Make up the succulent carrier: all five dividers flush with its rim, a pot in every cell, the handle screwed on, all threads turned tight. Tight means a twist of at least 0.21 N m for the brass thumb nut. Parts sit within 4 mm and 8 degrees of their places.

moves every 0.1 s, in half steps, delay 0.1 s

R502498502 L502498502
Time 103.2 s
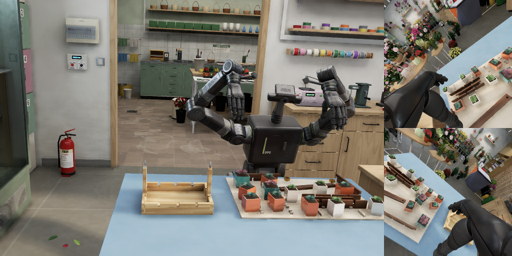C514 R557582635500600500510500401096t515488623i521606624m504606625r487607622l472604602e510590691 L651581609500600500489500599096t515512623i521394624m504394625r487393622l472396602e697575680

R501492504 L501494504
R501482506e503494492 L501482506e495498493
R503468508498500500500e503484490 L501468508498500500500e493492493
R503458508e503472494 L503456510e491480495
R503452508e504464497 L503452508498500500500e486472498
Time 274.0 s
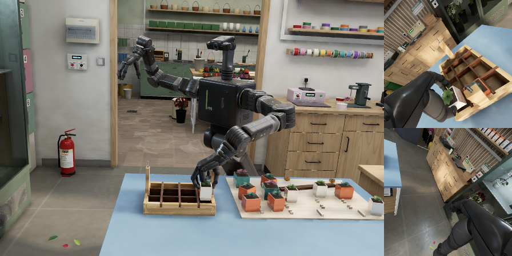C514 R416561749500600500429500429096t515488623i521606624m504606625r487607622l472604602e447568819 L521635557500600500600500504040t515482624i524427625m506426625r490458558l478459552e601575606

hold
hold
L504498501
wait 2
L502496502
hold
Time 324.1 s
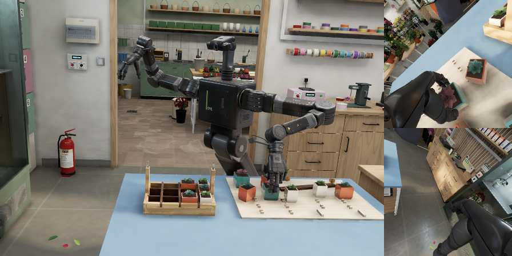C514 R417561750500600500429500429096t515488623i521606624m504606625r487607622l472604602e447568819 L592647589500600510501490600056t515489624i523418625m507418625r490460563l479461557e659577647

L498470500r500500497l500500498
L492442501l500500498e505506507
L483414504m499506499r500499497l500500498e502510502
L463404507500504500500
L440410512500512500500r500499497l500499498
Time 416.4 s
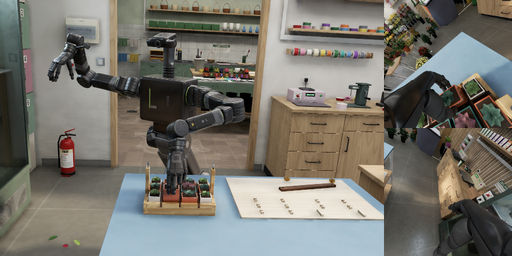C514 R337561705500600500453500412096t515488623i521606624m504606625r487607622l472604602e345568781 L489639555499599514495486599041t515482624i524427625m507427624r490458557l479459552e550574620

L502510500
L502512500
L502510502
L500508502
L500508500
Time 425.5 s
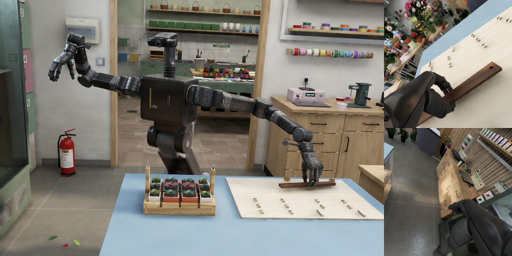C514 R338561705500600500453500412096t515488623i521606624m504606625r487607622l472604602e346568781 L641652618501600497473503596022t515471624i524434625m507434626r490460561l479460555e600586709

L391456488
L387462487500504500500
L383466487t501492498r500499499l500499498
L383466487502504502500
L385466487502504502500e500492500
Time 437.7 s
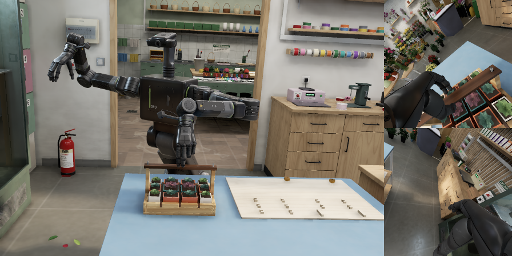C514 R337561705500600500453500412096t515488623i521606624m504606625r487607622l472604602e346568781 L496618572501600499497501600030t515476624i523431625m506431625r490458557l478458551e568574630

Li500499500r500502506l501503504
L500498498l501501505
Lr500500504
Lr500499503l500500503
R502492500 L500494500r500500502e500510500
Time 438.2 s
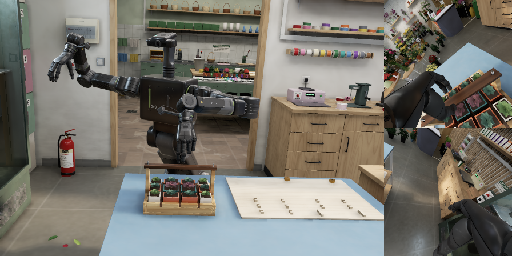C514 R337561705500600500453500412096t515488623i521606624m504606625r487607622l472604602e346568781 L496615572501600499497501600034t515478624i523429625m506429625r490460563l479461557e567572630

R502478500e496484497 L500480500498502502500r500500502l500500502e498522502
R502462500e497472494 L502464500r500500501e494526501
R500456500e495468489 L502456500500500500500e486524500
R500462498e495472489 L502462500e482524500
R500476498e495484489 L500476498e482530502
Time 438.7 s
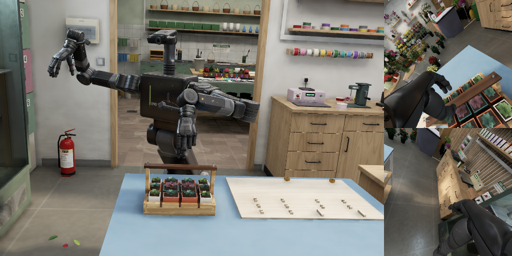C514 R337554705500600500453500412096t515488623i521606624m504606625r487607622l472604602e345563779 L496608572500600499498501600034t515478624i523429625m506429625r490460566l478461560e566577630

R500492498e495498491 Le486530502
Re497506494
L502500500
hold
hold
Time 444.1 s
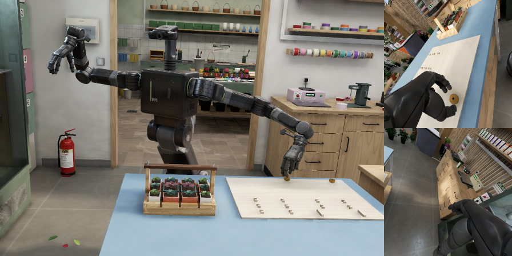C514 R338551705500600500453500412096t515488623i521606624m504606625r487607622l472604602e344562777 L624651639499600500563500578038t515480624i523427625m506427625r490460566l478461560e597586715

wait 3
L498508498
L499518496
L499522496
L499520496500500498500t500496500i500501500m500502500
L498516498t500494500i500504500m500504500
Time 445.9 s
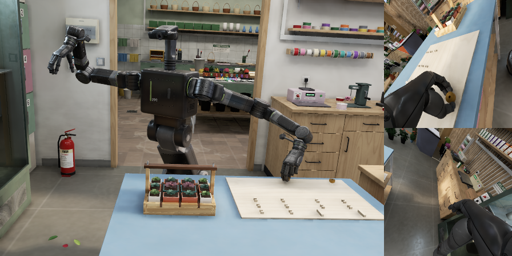C514 R338552705500600500453500412096t515488623i521606624m504606625r487607622l472604602e344562777 L624657639500600500563500578022t515472624i524434625m506435625r490460566l479461559e597589713

L496488497m500503499r500500497
L494468497t500494499i499504499m500504499r500500497l500500498
L478450485500494500500l500500498
L452440467500488500500r500500497l500500498
R496500499 L428442452500480500500r500500497l500499498
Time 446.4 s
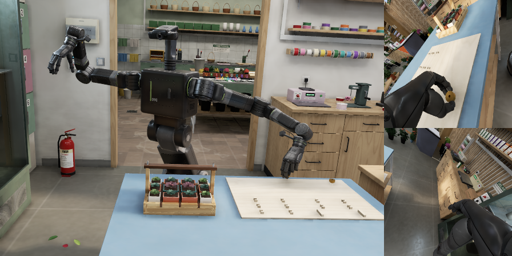C514 R338551705500600500453500412096t515488623i521606624m504606625r487607622l472604602e344562777 L622652637500600500562500578021t515470624i524434625m506435625r490460561l479460556e597586715

L413448442500476500500
L407454439500470500500
L409458440500466500500r500499499l500499498
L413460442500462502500
L422464449500460502500
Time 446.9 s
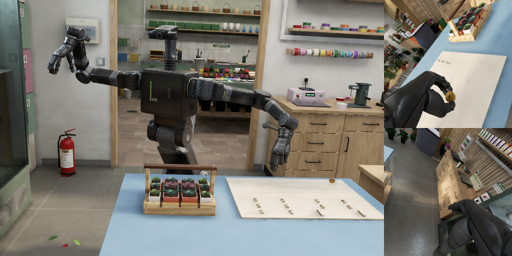C514 R337552705500600500453500412096t515488623i521606624m504606625r487607622l472604602e344562777 L602639623501600501543499590021t515470624i524434625m506435625r490460559l478459553e599576717

L426466452500458502500r500498499e509452475
L431470457500458500500e506466467
L435470457500460500500
L439472458500460500500
L441470458498458502500
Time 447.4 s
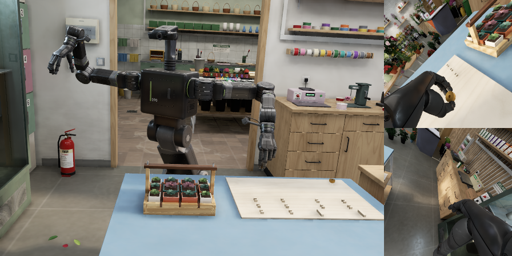C514 R337552705500600500453500412096t515488623i521606624m504606625r487607622l472604602e344562777 L584631612501600501509499600021t515470624i524434625m506435625r490457557l478459552e601565709

L441472460498458502500
L443472460500458500500e501514432
L441472458500458500500e498514419
L437470457500458500500
L433470455500460500500
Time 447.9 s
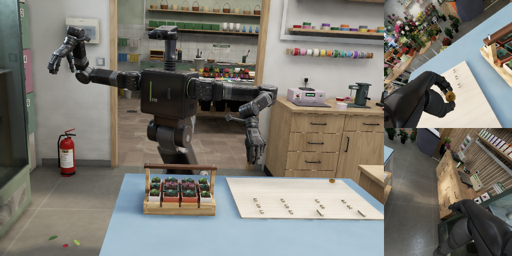C514 R337551705500600500453500412096t515488623i521606624m504606625r487607622l472604602e344562777 L569624601500600500474500596021t515470624i524434625m506435625r490457557l478459552e602567693

L428468452500460500500
L422464447500460500500
L414462444500462500500
L409458440500464500500
L409460440500468500500
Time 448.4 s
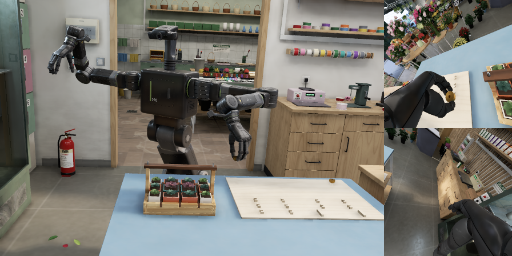C514 R337552705500600500453500412096t515488623i521606624m504606625r487607622l472604602e344562777 L551615588499600500442500582021t515470624i524434625m506435625r490457557l478459552e594566663

L407464439500472500500
L418480447500480500500e421486409
L440502462500488498500e440490438
L467518477e464498465
L487522492e487504488
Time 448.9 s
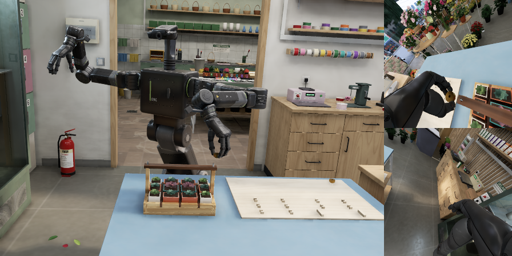C514 R337552705500600500453500412096t515488623i521606624m504606625r487607622l472604602e344561778 L530609574500600500426500567021t515470624i524434625m506435625r490457557l478459552e576562638

L498516498500500502500e498502498
hold
hold
hold
hold
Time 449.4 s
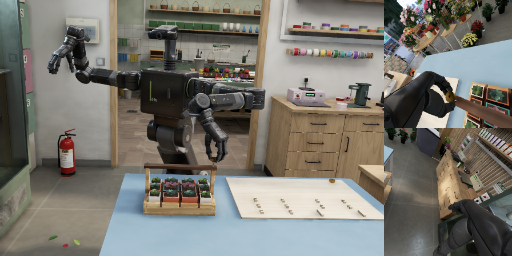C514 R337552705500600500453500412096t515488623i521606624m504606625r487607622l472604602e344562778 L528613573500600500426500567021t515470624i524434625m506435625r490457557l478459552e574563636

hold
hold
L502500502
hold
hold
L502498500
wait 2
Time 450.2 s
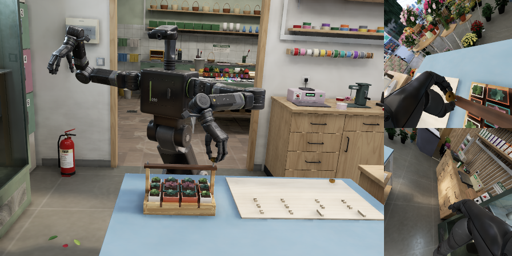C514 R337552705500600500453500412096t515488623i521606624m504606625r487607622l472604602e344562778 L529613573500600500426500567021t515470624i524434625m506435625r490457557l478459552e574563636

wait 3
L498500500
L497504504498500498500
L497506504496500497500
L500508502
L500510500
L500512500
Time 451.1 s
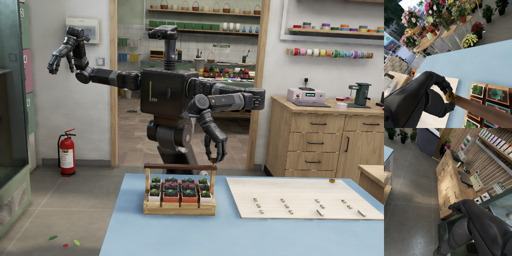C514 R337552705500600500453500412096t515488623i521606624m504606625r487607622l472604602e344562778 L528614574501600498426502567021t515470624i524434625m506435625r490457557l478459552e574563636

L500510500
L500510500
L500508500
hold
hold
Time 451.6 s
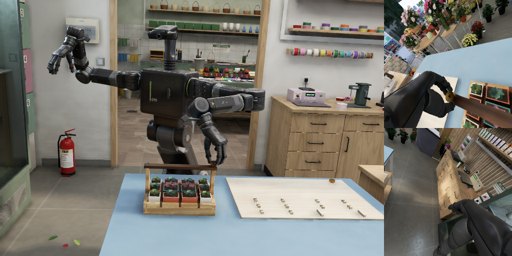C514 R337552705500600500453500412096t515488623i521606624m504606625r487607622l472604602e344562778 L528617574501600499426502567021t515470624i524434625m506435625r490457557l478459552e574564636

hold
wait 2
L500498500500538500500t501490497i500505498m500505497
L500498500500578500500t501488496i500506498m500506497
L500498500500598500500m500507497r499500499
L500498500500600500500i499506499
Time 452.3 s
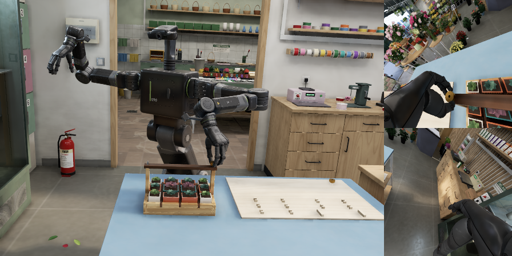C514 R337552705500600500453500412096t515488623i521606624m504606625r487607622l472604602e344562778 L528617574500600499452501588020t515470624i524434625m506436625r490457557l478459552e579564641

L500498500500598502500l500499499
L498498500500598502500
L498498500500592500500
L498498500500588500500
L498498500500584502500
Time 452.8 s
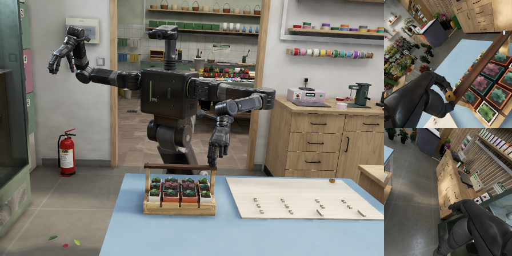C514 R338551705500600500453500412096t515488623i521606624m504606625r487607622l472604602e344562778 L529618574500600500534501594020t515469624i524434625m506436625r489458556l478458551e590565654

L496498501500584502500
L496498501498584500500
L496498501498588500500
L496498501500590500500
Re502500500 L496498501500596500500t502488497r500499499e453496441
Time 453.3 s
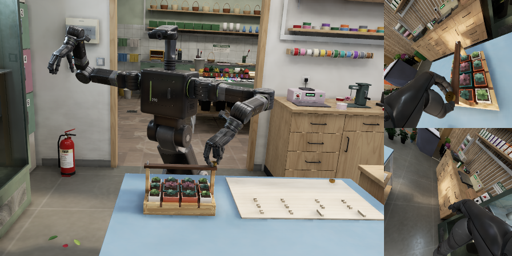C514 R338551705500600500453500412096t515488623i521606624m504606625r487607622l472604602e344562778 L529618573499600499588501547020t514470624i524435625m506436625r489458556l478458551e588565652

L496498501500600500500
L497496504500600500500
L497498504500600500500
L497498504500600500500e413496428
L497498504502594498500
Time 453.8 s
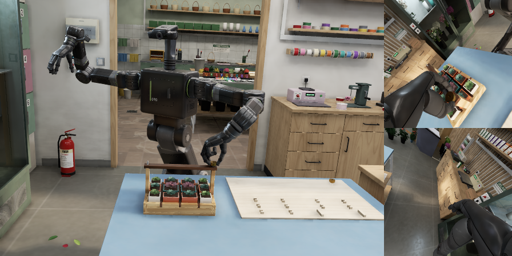C514 R337552705500600500453500412096t515488623i521606624m504606625r487607622l472604602e344562778 L529618573498600500593502463020t515471624i524435625m506437624r490457556l478458551e574566635

L497496504500562498500m499504499
L499496504500528498500
L501496504500506498500
hold
L499498504
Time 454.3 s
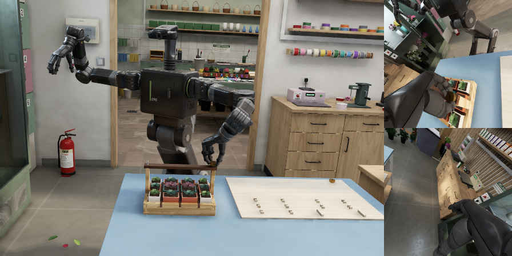C514 R337552705500600500453500412096t515488623i521606624m504606625r487607622l472604602e344562778 L528617573498600501574502433020t515471624i524435625m505437625r490457556l478458551e561565627

L499498504500502498500t500493498i500503499m500502499
L500498502498508498500t501500500i500499500m501500500
L502500502497488496500t500501500m500499500
L502500502497444496500t500501500i500498500m500498500
L504500503498408498500t499502500i500498500m499497500
L504498503500394500500t500502500i500497500m500497500
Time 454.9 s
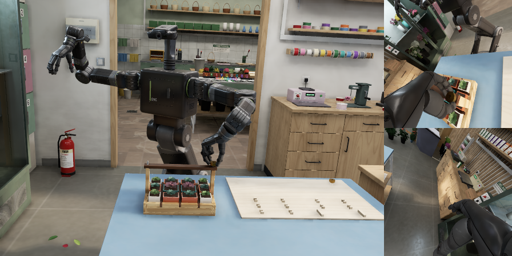C514 R337552705500600500453500412096t515488623i521606624m504606625r487607622l472604602e344562778 L528618573501600500582499443023t515473625i524434625m506436625r490457556l478458551e565565629

L502496502500392502500t500507499i500493500m500492500r500502504l501502502
L502498500500392502500t500506500i500495500m501493500r500501503l500501502
L500498500498396502500t500504500r500502507l500501504
L498498500498402500500i500499500r500500504l500501503
L498498500498408500500r500501503l501502505
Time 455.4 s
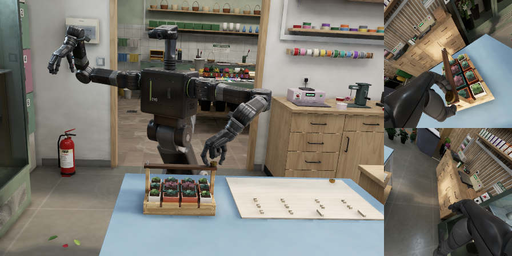C514 R337552705500600500453500412096t515488623i521606624m504606625r487607622l472604602e344562778 L529618573501600500595499531037t515480624i524427625m506428625r490458559l478459553e585565647

L498498500500412502500m500499500r500500502l501501504
L498498500500412502500r500500502l501501504
L498498500500414500500r500500502
L498498498500412500500r500500502
L498498498500410500500
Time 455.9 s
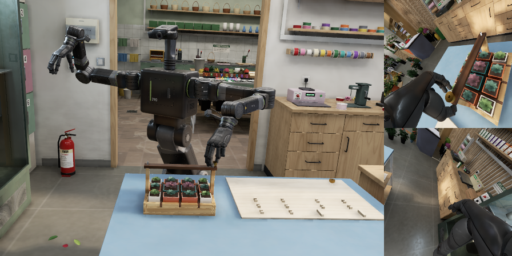C514 R337552705500600500453500412096t515488623i521606624m504606625r487607622l472604602e344562778 L529618574501600501546499589038t515480624i524427625m506427625r490459564l479461559e590565655

L498500498500402500500r500501501
Re502500500 L500500498500396500500e461496446
L501500496498394500500
Re500502500 L501496496498392498500t500495500i500504500m500504500e437490429
L500500500502392498500
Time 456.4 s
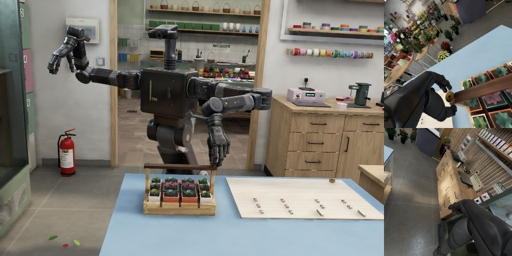C514 R337551705500600500453500412096t515488623i521606624m504606625r487607622l472604602e344562778 L529617573499600500463500593038t515480624i524427625m506427625r490460566l479461560e583564645

L500498500502410498500t500495500i500504500m500504500
L500500500502448498500t500496500i500504500m500504500
L500500500t500496500i500504500m500504500
Lt500496500i500504500m500504500
L502500502500500500500t500501500i500504500m500504500
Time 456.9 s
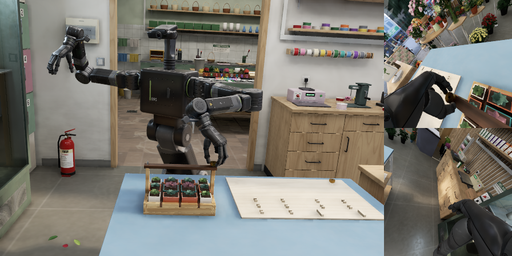C514 R337552705500600500453500412096t515488623i521606624m504606625r487607622l472604602e344562777 L528617573500600500416500555026t515474625i524433625m506433625r490460566l479461560e571564634

L502500500i500504500m500504500
L502500500500514500500i500499500m500504500
L500500500502552500500t500497500i500501500m501500500
L500500500502586500500t501492498i499503499m500501499r500500499l500500499
L500498500500602500500t501491498m500502499r500500497l501500497
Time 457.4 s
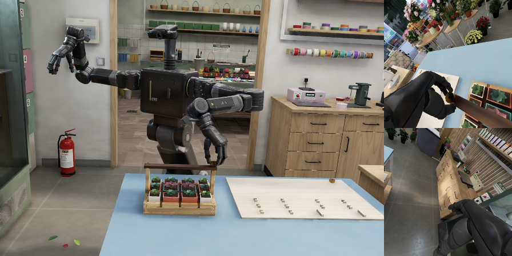C514 R337552705500600500453500412096t515488623i521606624m504606625r487607622l472604602e344562777 L529618573500600501425500567023t515474625i524435625m506437625r490460566l479461560e574564636

L500498500498604502500t500493499
L500498500500604502500t499493499i499504499m500503499r500500497
L500498500500602502500t499492498i499505498m500504498r500500497l501500497
L500498500500596500500t499491497i499506498
L500498500498590502500t500490497i499507498m500505498r500500497
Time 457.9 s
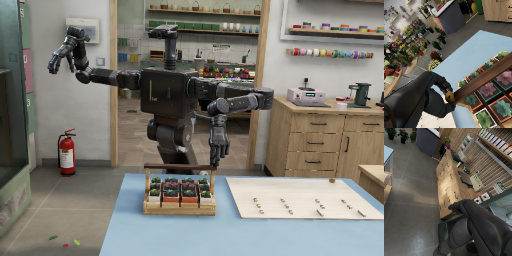C514 R337552705500600500453500412096t515488623i521606624m504606625r487607622l472604602e344562778 L529618573501600501506499600021t516471624i524435625m506436625r490460562l479461556e588564651

L500496500500586502500t500489497m500506498r500499497l500500498
L500496500500584502500
L498496500500586500500i499508498r500499498l500499498
L498496500500588500500t499490497r500499498
L500498500500592500500
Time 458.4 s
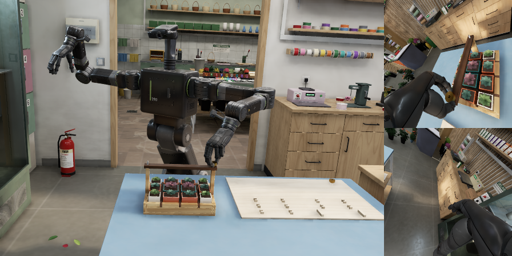C514 R337552705500600500453500412096t515488623i521606624m504606625r487607622l472604602e344562778 L529618573501600500573499568020t516471624i524435625m506436625r490459558l479461553e589564653

L500498500500598500500t499492498i499506499m500505499l500499499
L500496500500602500500t499493498m500504498r500499499
L500496500500606500500t499494498l500499499
L500498500500606500500i499505498r499499499l500499499e421490425
Re502502498 L500498500500604500500r499499499
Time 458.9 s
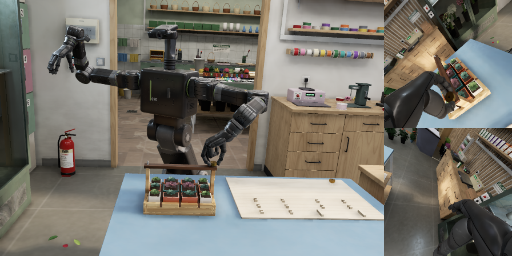C514 R337552705500600500453500412096t515488623i521606624m504606625r487607622l472604602e344562778 L529618573500600500599500489020t515471624i524435626m506436625r490458556l479459551e577567639

L500494500500594500500t500492498m500504499
L500496502500560500500t500491498i499506498
Lt500490497i499507498m500505498
Lt499489497
Lt499493499i499505499m500503499
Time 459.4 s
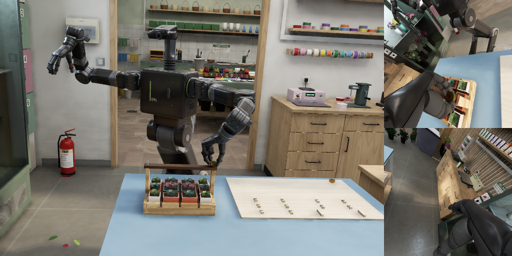C514 R337552705500600500453500412096t515488623i521606624m504606625r487607622l472604602e344562777 L528618573499600500574500433020t515471624i524436625m506436625r490457556l478458551e562565627

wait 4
L500496502
hold
hold
L500496502500506500500t500495499i499503499m500502499
L500496502500504500500t500498500i500501500m500501500
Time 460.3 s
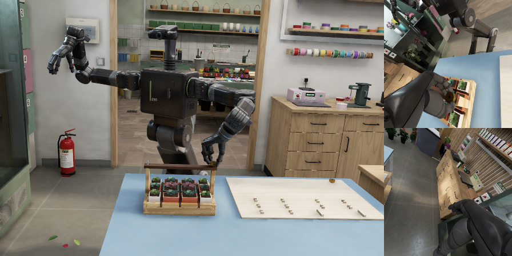C514 R337552705500600500453500412096t515488623i521606624m504606625r487607622l472604602e344562777 L528618573500600500574500433021t515472624i524436625m506436625r490457556l478458551e562565627

L500498500500468500500t500501500i500499500m500499500
L502498500500424500500t500501500i500498500m500498500
L504498503500400500500t500502500i500498500m500497500
L502498502500394500500t500503500i500497500m500497500
L500498502500394500500t500506500i500494500m500494500r500501502l500501501
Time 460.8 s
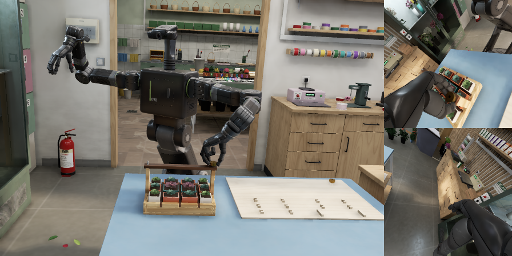C514 R337552705500600500453500412096t515488623i521606624m504606625r487607622l472604602e344562777 L529618573501600500594499467025t515474625i524434625m506434625r490457556l478458551e572565634

L500498502500394502500i500494500m500494500r500501504l500501503
L498498502498400502500m500495500l501502506
L498498500498404502500r500501506
L498498500500410502500l500500502
L498498500500414502500r500500503l500500502
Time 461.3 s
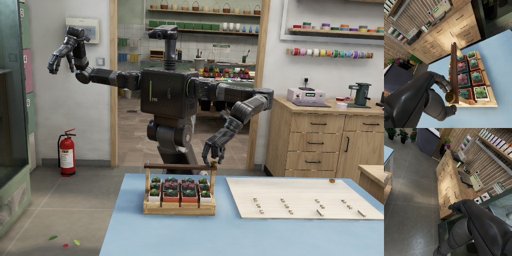C514 R337552705500600500453500412096t515488623i521606624m504606625r487607622l472604602e344562777 L529618574501600500584499554037t515479625i524427626m506427625r490459561l478461556e588565651

L498500500500414500500r500500502l501501502
L498500498500414500500r500500502l501501503
L498498498500412500500
L498498498500406500500r500500502
L500498498500398500500
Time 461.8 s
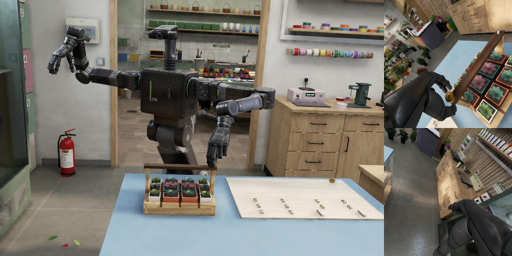C514 R337552705500600500453500412096t515488623i521606624m504606625r487607622l472604602e344562777 L529618574500600501525499597038t515480625i524427626m506427625r490459565l479461559e589565654

L501500496500392500500
Re500502500 L499500496500392498500t500497500i500502500m500501500e441488430
L498500498500394498500t500494500i500506500m500505500
L500496498500396498500
L500502500502426498500t500494500i500506500m500505500e448496453
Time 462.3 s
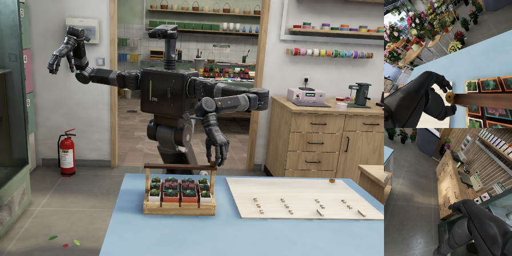C514 R337551705500600500453500412096t515488623i521606624m504606625r487607622l472604602e344562777 L528617573499600500439500579033t515477625i524429626m506428625r490459566l479461559e578564640

Re502498502 L500500500502464498500t500495500i500506500m500505500e473494476
Lt500495500i500506500m500505500
Lt501500500i500501500m500505500
Lt501497499i499503499m500501500
L502500502500504500500t501492498i499505499m500501499r500500499l500499499
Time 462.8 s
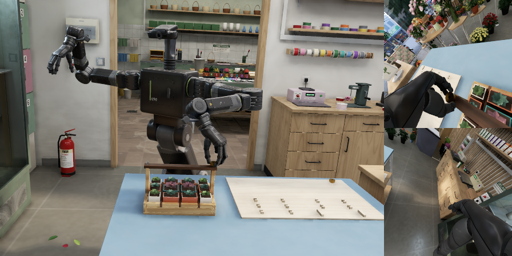C514 R337552705500600500453500412096t515488623i521606624m504606625r487607622l472604602e344562777 L528617573500600500416500554022t515472625i524436626m506435626r490459566l479461559e571563633

L500500500500534500500t500486496i499507498m500503498r500500497l501500497
L500498500500572500500t500485496i499508498m500505498
L502498500500596500500i499509497r500500497l501499497
L502498502500604500500m500505498r500500497l501499497
L502498500500604500500
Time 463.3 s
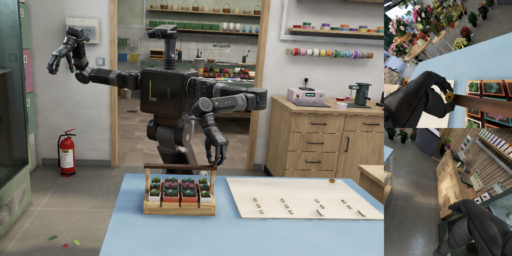C514 R337552705500600500453500412096t515488623i521606624m504606625r487607622l472604602e344562777 L528618573500600500445500584020t515471624i524436626m506436625r490459563l479461556e579564641

L502498500500604502500r500500497l500500498
L500498500500598502500
L500498500500592502500r500499497l500500498
L500498500500588502500
L500498498500586502500
